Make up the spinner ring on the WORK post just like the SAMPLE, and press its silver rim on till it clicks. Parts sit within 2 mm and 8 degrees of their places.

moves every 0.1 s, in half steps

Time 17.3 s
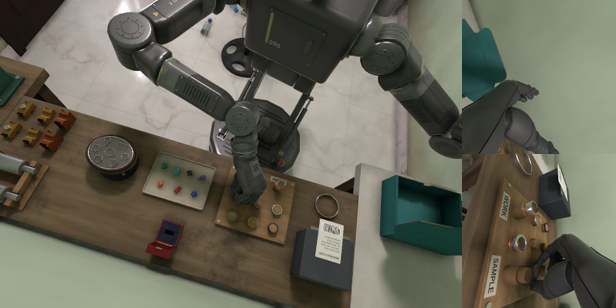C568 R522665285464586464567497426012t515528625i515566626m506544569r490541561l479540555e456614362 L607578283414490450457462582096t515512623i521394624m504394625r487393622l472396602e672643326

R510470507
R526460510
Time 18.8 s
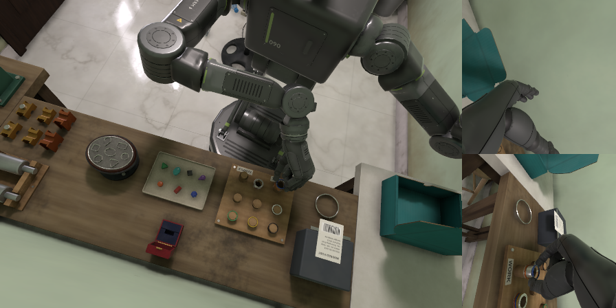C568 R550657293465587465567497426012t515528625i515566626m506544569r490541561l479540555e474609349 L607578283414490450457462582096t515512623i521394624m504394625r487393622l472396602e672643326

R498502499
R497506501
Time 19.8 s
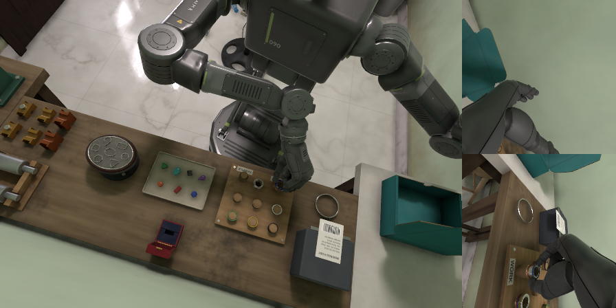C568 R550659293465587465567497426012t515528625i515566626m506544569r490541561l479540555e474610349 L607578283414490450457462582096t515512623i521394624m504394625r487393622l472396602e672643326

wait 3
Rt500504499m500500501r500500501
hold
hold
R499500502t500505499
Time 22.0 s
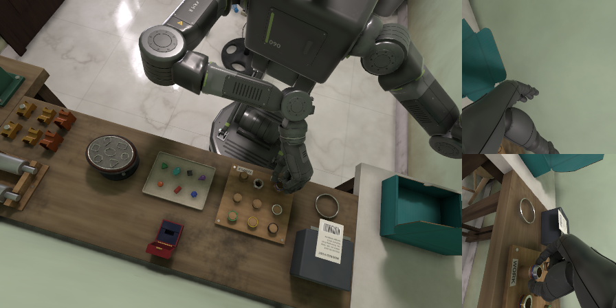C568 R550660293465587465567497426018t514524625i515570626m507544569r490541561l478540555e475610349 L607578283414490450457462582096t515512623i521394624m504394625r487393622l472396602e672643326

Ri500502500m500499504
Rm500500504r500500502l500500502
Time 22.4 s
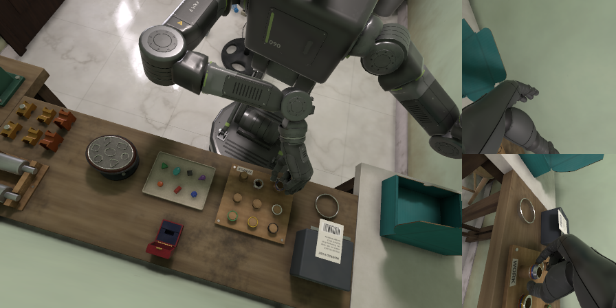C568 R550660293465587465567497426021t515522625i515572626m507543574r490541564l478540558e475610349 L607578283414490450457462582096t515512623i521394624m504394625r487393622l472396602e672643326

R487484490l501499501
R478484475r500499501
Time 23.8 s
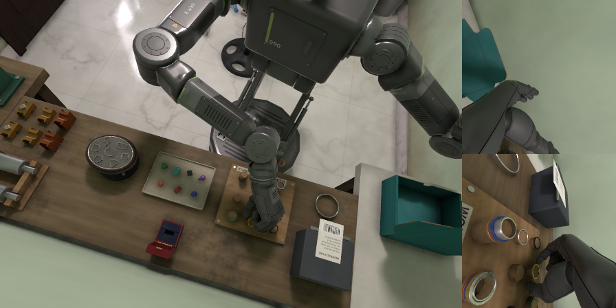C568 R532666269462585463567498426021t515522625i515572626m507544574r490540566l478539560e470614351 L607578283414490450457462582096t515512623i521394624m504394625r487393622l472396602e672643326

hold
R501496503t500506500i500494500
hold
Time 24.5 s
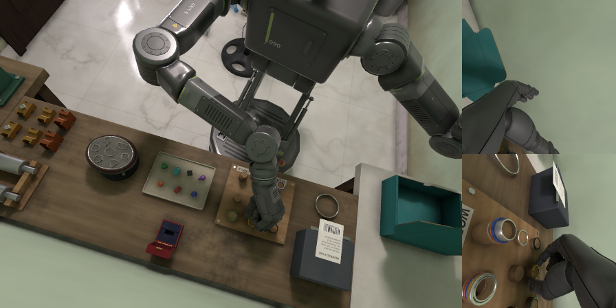C568 R532666270462585463567498426012t515527624i515565625m507544573r490540565l479539559e470614351 L607578283414490450457462582096t515512623i521394624m504394625r487393622l472396602e672643326

R499498502t500505499m500500497l501500497
Rm500500497r500500497l500500498
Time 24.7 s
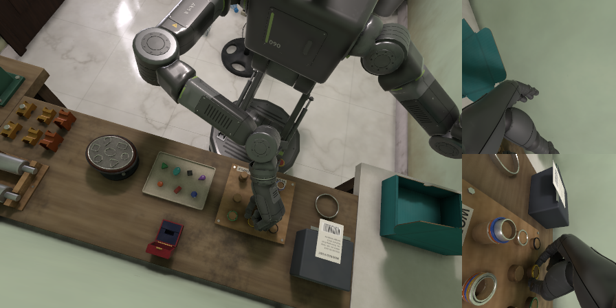C568 R532666270462585463567498426012t515527624i515565626m507544571r490540563l479539557e470614351 L607578283414490450457462582096t515512623i521394624m504394625r487393622l472396602e672643326

Ri501496499m500500497l500501498
Rr500501498
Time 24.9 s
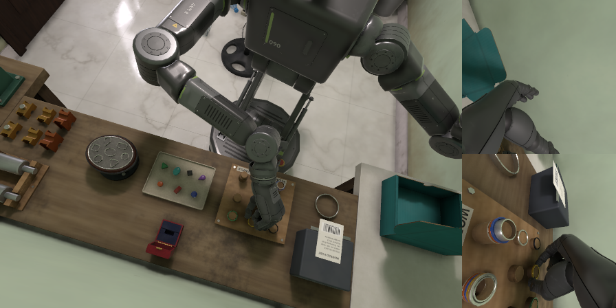C568 R532666270462585463567498426012t515527624i515565626m507544569r490540562l478540556e471614351 L607578283414490450457462582096t515512623i521394624m504394625r487393622l472396602e672643326

hold
hold
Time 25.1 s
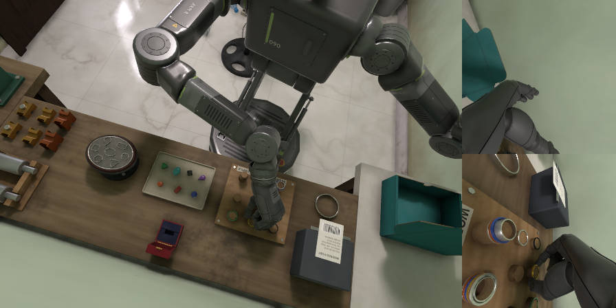C568 R532666270462585463567498426012t515527624i515565626m507544568r490541561l478540555e471614351 L607578283414490450457462582096t515512623i521394624m504394625r487393622l472396602e672643326

R499492502
R500484504
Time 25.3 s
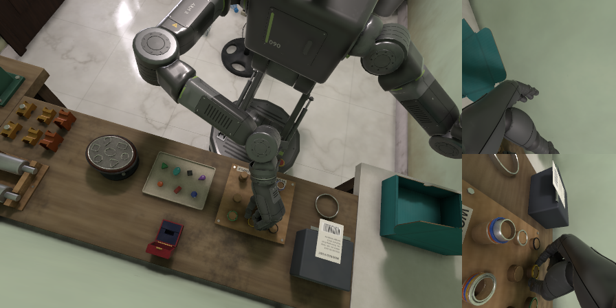C568 R532665270462585463567498426012t515527624i515565626m507544568r490541561l478540555e471614351 L607578283414490450457462582096t515512623i521394624m504394625r487393622l472396602e672643326

R507470514
R515460524
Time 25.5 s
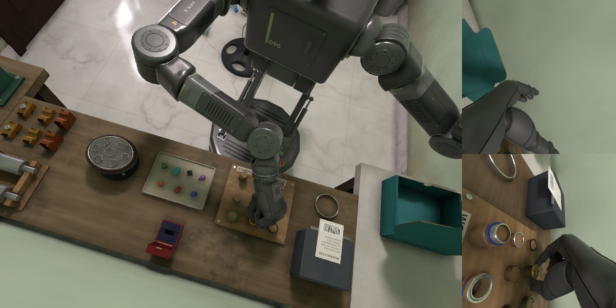C568 R533662271462585463567498426012t515527624i515565626m507544568r490541561l478540555e470612351 L607578282414490450457462582096t515512623i521394624m504394625r487393622l472396602e672643326

R531458543
R547460561
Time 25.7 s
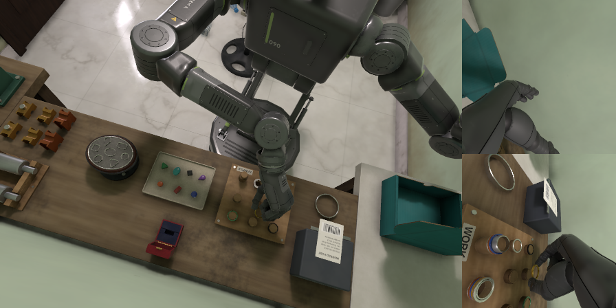C568 R537658276462585463567498426012t515527624i515565626m507544568r490541561l478540555e470609351 L607578283414490450457462582096t515512623i521394624m504394625r487393622l472396602e672643326

R557472574
R557484574
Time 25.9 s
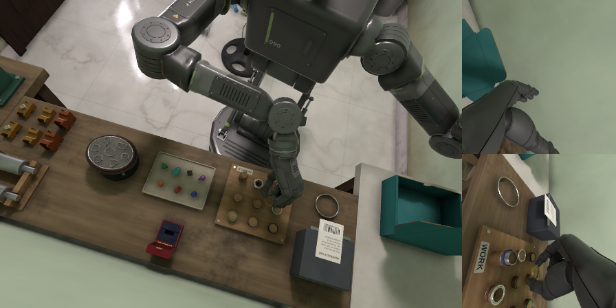C568 R543655284462585463567498426012t515527624i515565626m507544568r490541561l478540555e472607351 L607578283414490450457462582096t515512623i521394624m504394625r487393622l472396602e672643326

R549498566
R536504551
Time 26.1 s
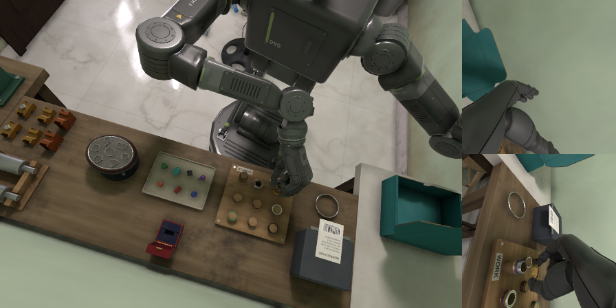C568 R548655290462585463567498426012t515527624i515565626m507544568r490541561l478540555e474606350 L608578283414490450457462582096t515512623i521394624m504394625r487393622l472396602e672643326

R523508532
R510508516
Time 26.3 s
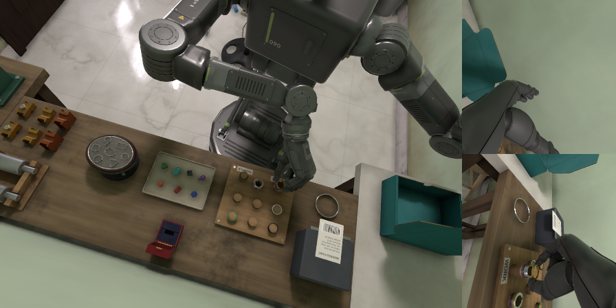C568 R550656293462585463567498426012t515527624i515565626m507544568r490541561l478540555e475606349 L608578283414490450457462582096t515512623i521394624m504394625r487393622l472396602e672643326

R504506506
hold
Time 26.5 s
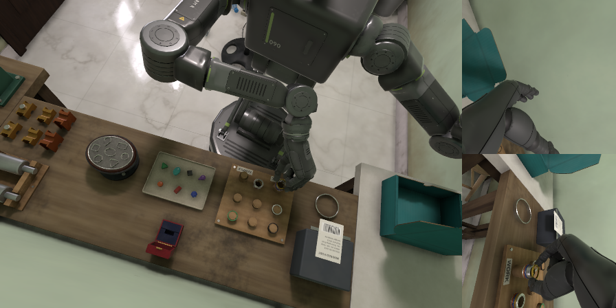C568 R550657293462585463567498426012t515527624i515565626m507544568r490541561l478540555e476607349 L607578283414490450457462582096t515512623i521394624m504394625r487393622l472396602e672643326

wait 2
R497500501t501505499i500496499
R497504501
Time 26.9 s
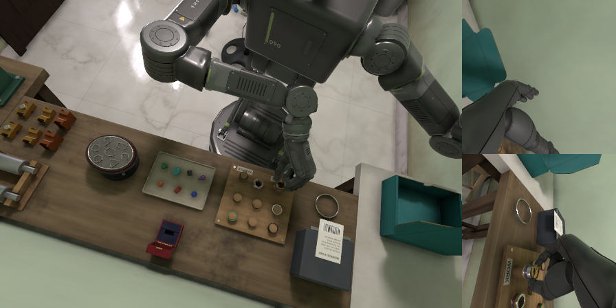C568 R550657293462585463567498426012t515527624i515565626m507544568r490541561l478540555e476607349 L607578283414490450457462582096t515512623i521394624m504394625r487393622l472396602e672643326

R497506501
R499506502e501514498
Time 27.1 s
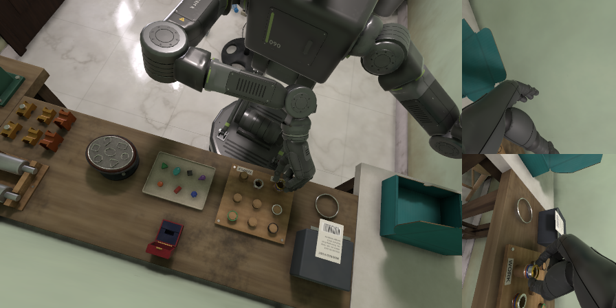C568 R550658293462585463567498426012t515527624i515565626m507544568r490541561l478540555e476607349 L607578283414490450457462582096t515512623i521394624m504394625r487393622l472396602e672643326

R499504502
hold
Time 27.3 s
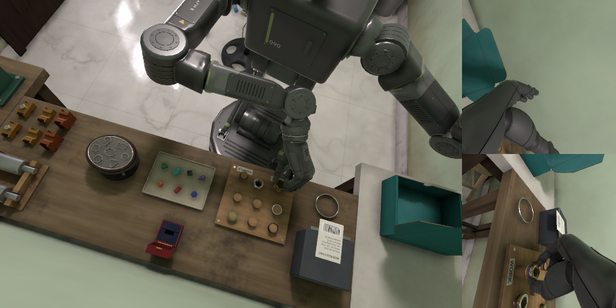C568 R550659293462585463567498426012t515527624i515565626m507544568r490541561l478540555e476609349 L607578283414490450457462582096t515512623i521394624m504394625r487393622l472396602e672643326

hold
hold
R498498504
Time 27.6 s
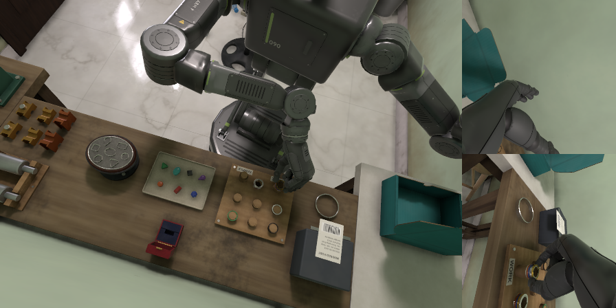C568 R550659293462585463567498426012t515527624i515565626m507544568r490541561l478540555e476609349 L607578283414490450457462582096t515512623i521394624m504394625r487393622l472396602e672643326

R498500504
R499502502
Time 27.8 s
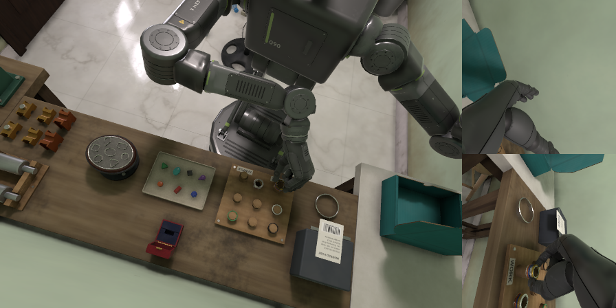C568 R550659293462585463567498426012t515527624i515565626m507544568r490541561l478540555e476609349 L607578283414490450457462582096t515512623i521394624m504394625r487393622l472396602e672643326

R499504502
hold
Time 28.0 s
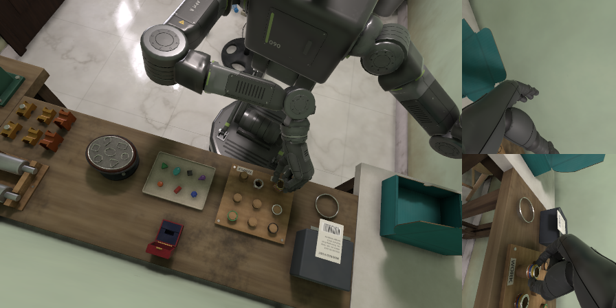C568 R550659293462585463567498426012t515527624i515565626m507544568r490541561l478540555e476609349 L607578283414490450457462582096t515512623i521394624m504394625r487393622l472396602e672643326

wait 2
Rt500502500i500498500
Rt500499500i500499500
Ri500501500
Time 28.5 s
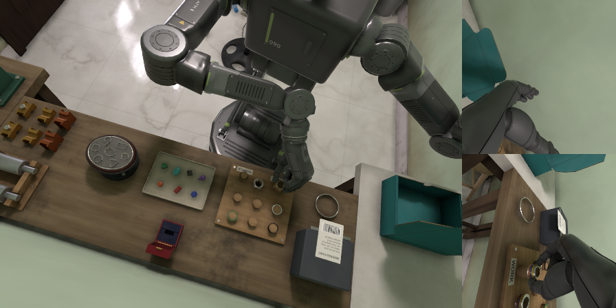C568 R550660293462585463567498426013t515527625i515566626m507544568r490541561l478540555e476610349 L607578283414490450457462582096t515512623i521394624m504394625r487393622l472396602e672643326

Rt500498500i500502500
Rt500498500i500503500
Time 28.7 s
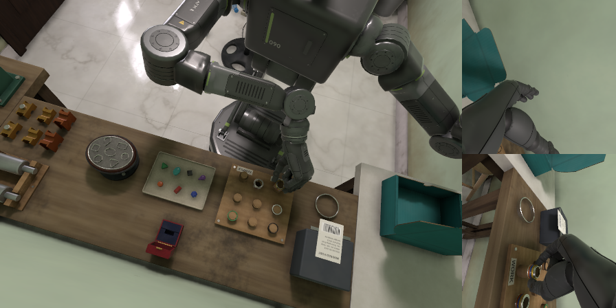C568 R550660293462585463567498426014t515526625i515566626m507544568r490541561l478540555e476610349 L607578283414490450457462582096t515512623i521394624m504394625r487393622l472396602e672643326

Rt500497500i500503500
Rt500496500i500505500m500500502r500500502l500500501
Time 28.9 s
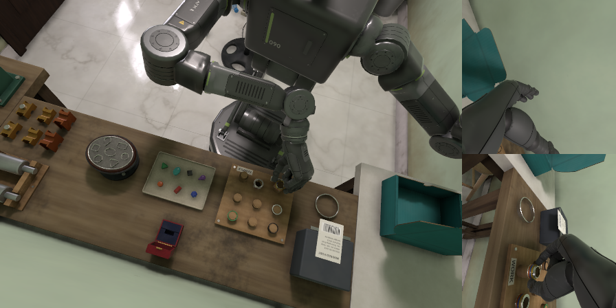C568 R550660293462585463567498426017t515524625i515568626m507544568r490541561l478540555e476610349 L607578283414490450457462582096t515512623i521394624m504394625r487393622l472396602e672643326

Rm500499503l500499503
Rm500499503r500499503
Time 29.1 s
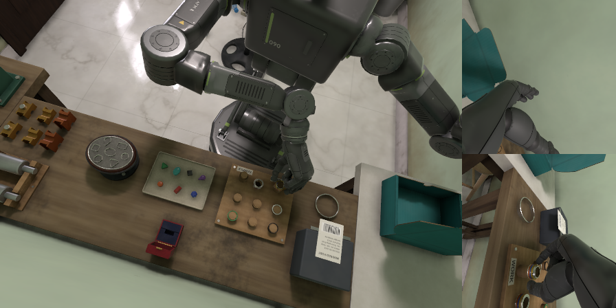C568 R550660293462585463567498426020t515522625i515571626m507543570r490541562l478540556e476610349 L607578283414490450457462582096t515512623i521394624m504394625r487393622l472396602e672643326

Rm499500504r500500502l501499503
Rr500500502
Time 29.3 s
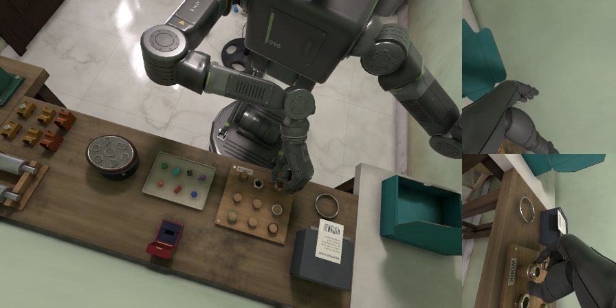C568 R550660293462585463567498426021t515522625i515572626m507543572r490540564l478539558e476610349 L607578283414490450457462582096t515512623i521394624m504394625r487393622l472396602e672643326

Rr500500502
R499494502
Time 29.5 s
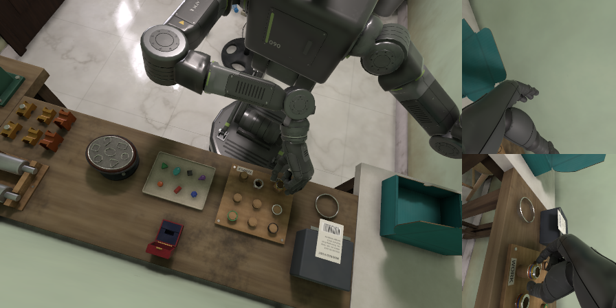C568 R550660293462585463567498426021t515522625i515573626m506543573r490540565l479539559e476610349 L607578283414490450457462582096t515512623i521394624m504394625r487393622l472396602e672643326

R497484501
R497476492498498499500
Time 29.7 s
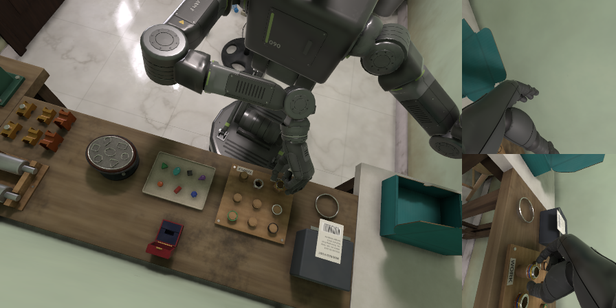C568 R550658293462585463567498426022t515521625i515573626m506543574r490540566l479539559e476609349 L607578283414490450457462582096t515512623i521394624m504394625r487393622l472396602e672643326

R495472476498496499500
R493488457501496498500
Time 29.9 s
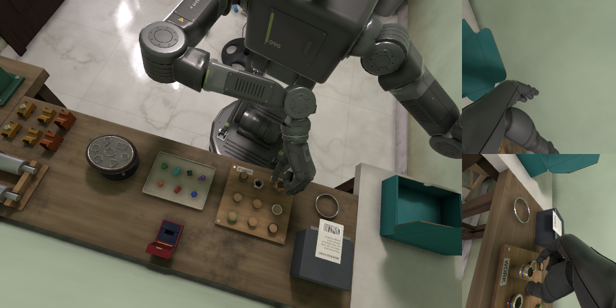C568 R550656290463585462568497427022t515521625i515573626m506543574r490540566l479539559e475607349 L607578283414490450457462582096t515512623i521394624m504394625r487393622l472396602e672643326

R491518441501494498500
R492540444501494498500
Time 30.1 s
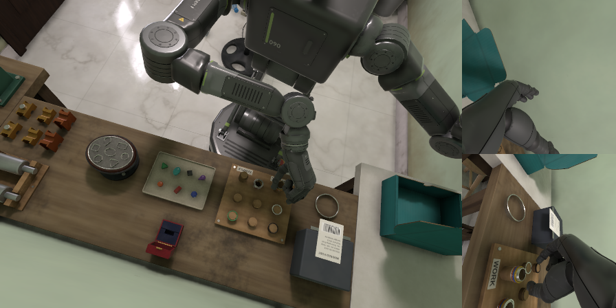C568 R549656286464585462569497428022t515521625i515573626m506543574r490540566l479539559e476608349 L607578283414490450457462582096t515512623i521394624m504394625r487393622l472396602e672643326

R494544460500494500500
R496534479
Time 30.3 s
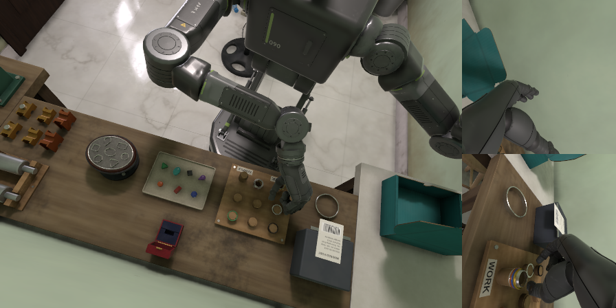C568 R548662279465585462571498430022t515521625i515573626m506543574r490540566l479539559e477611348 L607578282414490450457462582096t515512623i521394624m504394625r487393622l472396602e672643326

R497522492498498499500
R498510499498498499500
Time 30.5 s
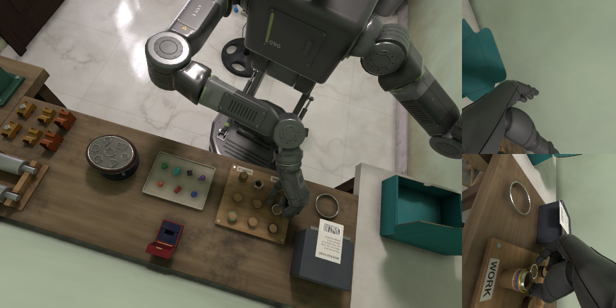C568 R548664278465585461571498430022t515521625i515573626m506543574r490540566l479539559e477613348 L607578282414490450457462582096t515512623i521394624m504394625r487393622l472396602e672643326

hold
R499500502
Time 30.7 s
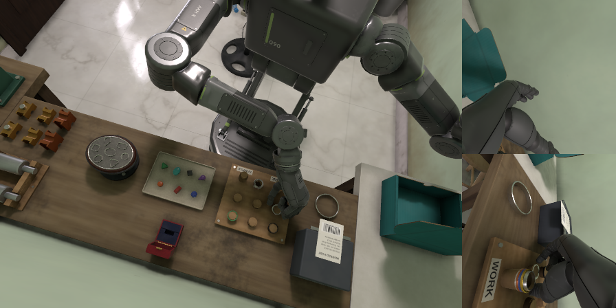C568 R548666278465585461572497431022t515521625i515573626m506543574r490540566l479539559e477613348 L607578283414490450457462582096t515512623i521394624m504394625r487393622l472396602e672643326

R499498502
hold
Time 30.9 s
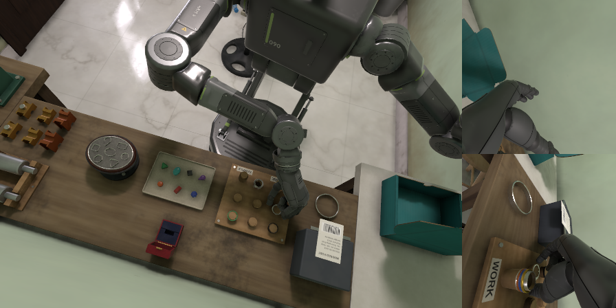C568 R548666278465585461572497431022t515521625i515573626m506543574r490540566l479539559e477614348 L607578283414490450457462582096t515512623i521394624m504394625r487393622l472396602e672643326

Rt500506500i500493500
hold
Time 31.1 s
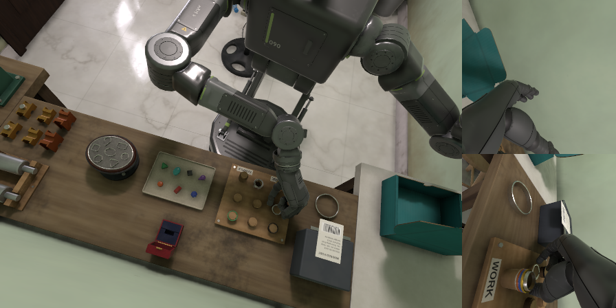C568 R548666278465585461572497431018t515524625i515570626m506543574r490540566l479539559e477613348 L607578283414490450457462582096t515512623i521394624m504394625r487393622l472396602e672643326

R500498504501500498500i500493500
Ri500496499
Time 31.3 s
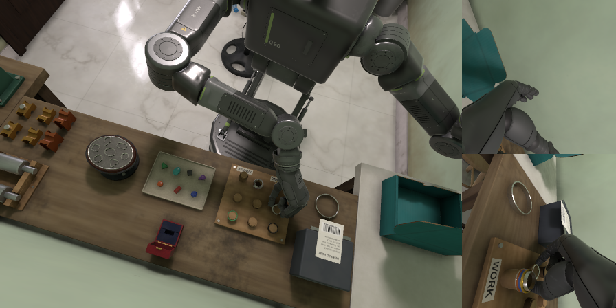C568 R548666278466586461572497431014t515526625i515567626m506543574r490540566l479539559e477614348 L607578283414490450457462582096t515512623i521394624m504394625r487393622l472396602e672643326

Rt500505499i500494498m500500498r500500498l500500499
R499498502m500500497r500500497l500500497
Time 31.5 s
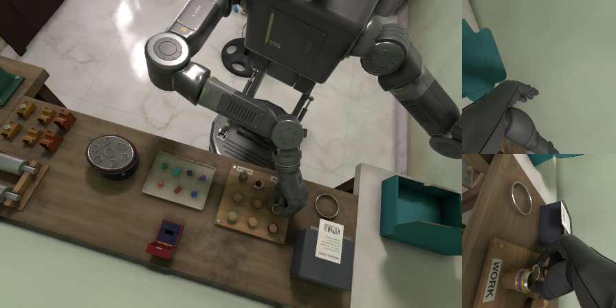C568 R548666278466586461572497431013t515527625i515565625m506543573r490540565l479539559e477614348 L607578283414490450457462582096t515512623i521394624m504394625r487393622l472396602e672643326

Rt501506499i501494499
Rt501505499i501495499m500500497r500500497
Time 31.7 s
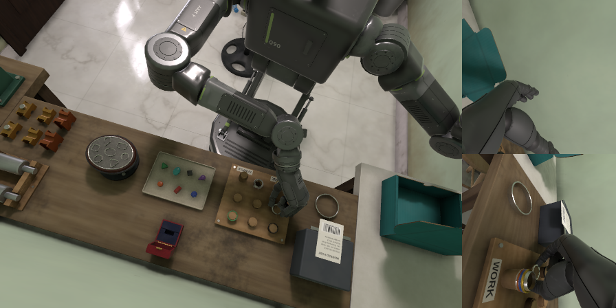C568 R548666278466586461572497431012t515527625i515565625m506543571r490540563l479539557e477614348 L607578283414490450457462582096t515512623i521394624m504394625r487393622l472396602e672643326

Rr500501498l500501498
Rm500500498
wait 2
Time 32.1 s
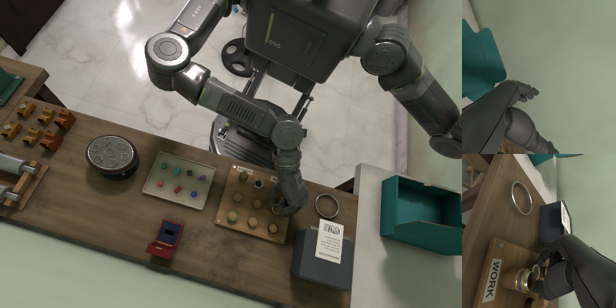C568 R548666278466586461572497431012t515527625i515565625m506543569r490541561l478540555e477614348 L607578283414490450457462582096t515512623i521394624m504394625r487393622l472396602e672643326

R499492502
R500486504
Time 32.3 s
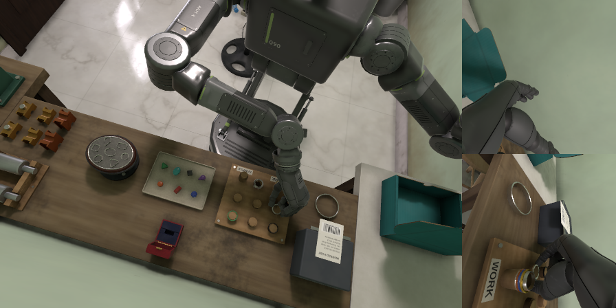C568 R548665278466586461572497431012t515527625i515565625m506543569r490541561l478540555e477613348 L607578283414490450457462582096t515512623i521394624m504394625r487393622l472396602e672643326

R500474511
R502462521
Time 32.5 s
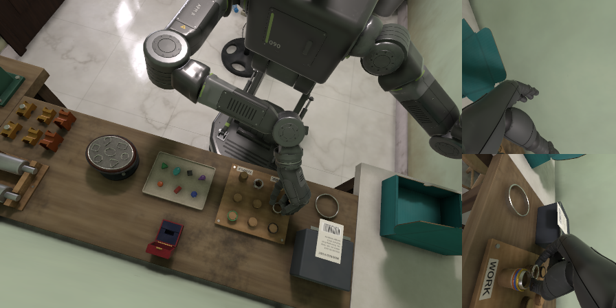C568 R548662279466586461572497431012t515527625i515565625m506543569r490541561l478540555e476612348 L607578282414490450457462582096t515512623i521394624m504394625r487393622l472396602e672643326

R503456541
R504458559
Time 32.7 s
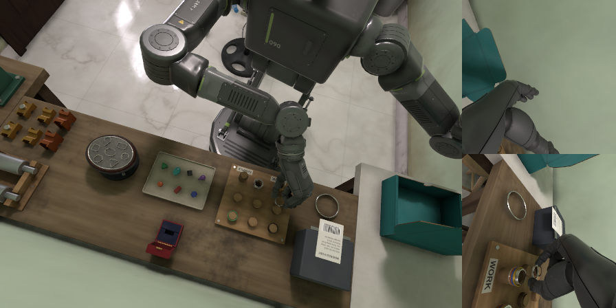C568 R549658284466586461572497431012t515527625i515565625m506543569r490541561l478540555e475609349 L607578283414490450457462582096t515512623i521394624m504394625r487393622l472396602e672643326

R505474562
R504490550
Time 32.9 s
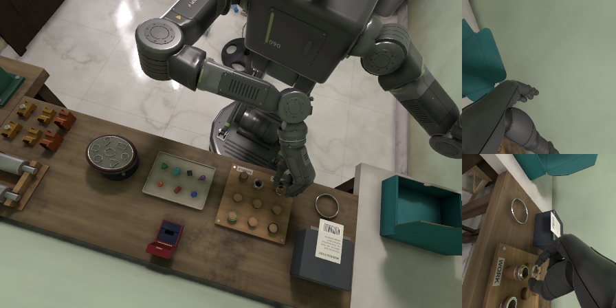C568 R550656290466586461572497431012t515527625i515565625m506543569r490541561l478540555e473607350 L607578283414490450457462582096t515512623i521394624m504394625r487393622l472396602e672643326

R503504532
R502508516e501510498
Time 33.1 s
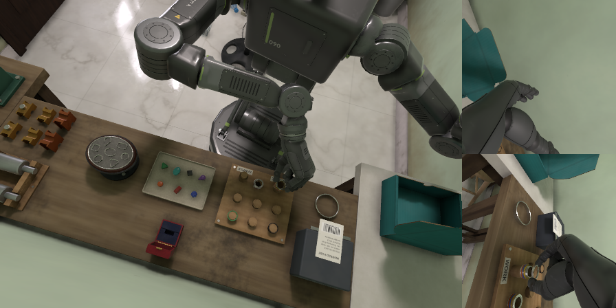C568 R550656292466586461572497431012t515527625i515565625m506543569r490541561l478540555e473607350 L607578283414490450457462582096t515512623i521394624m504394625r487393622l472396602e672643326

R499506506e501510498
Re503504499
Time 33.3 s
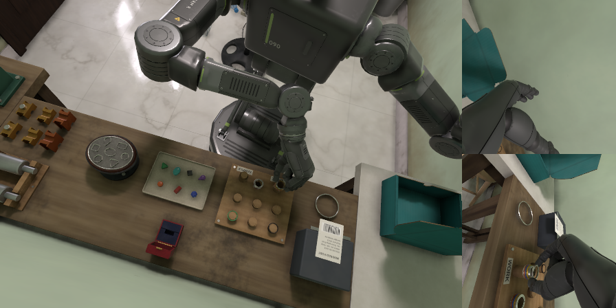C568 R550657293466586461572497431012t515527625i515565625m506543569r490541561l478540555e473608350 L607578283414490450457462582096t515512623i521394624m504394625r487393622l472396602e672643326

hold
hold
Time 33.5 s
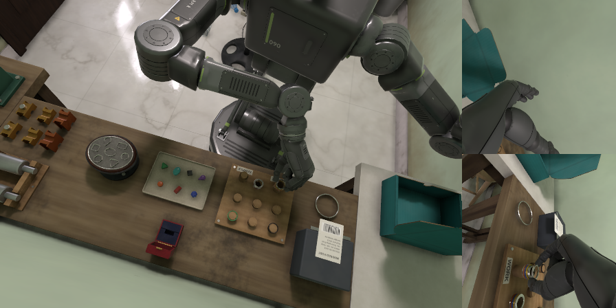C568 R550657293466586461572497431012t515527625i515565625m506543569r490541561l478540555e473608350 L607578283414490450457462582096t515512623i521394624m504394625r487393622l472396602e672643326

R501500503493500510500
R503500503487500518500
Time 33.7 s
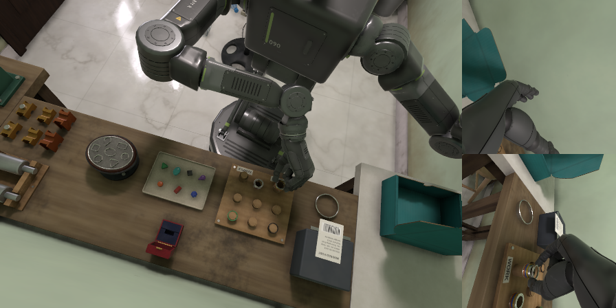C568 R550657293462583459572498431012t515527625i515565625m506543569r490541561l478540555e474608350 L607578283414490450457462582096t515512623i521394624m504394625r487393622l472396602e672643326

R505498504491498516500
hold
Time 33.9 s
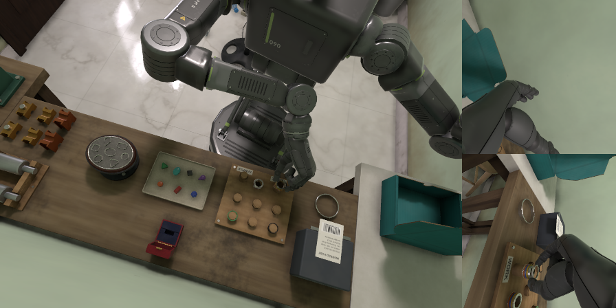C568 R550657293459580456573500431012t515527625i515565625m506543569r490541561l478540555e476606349 L608578283414490450457462582096t515512623i521394624m504394625r487393622l472396602e672643326

R497498501499500502500
hold
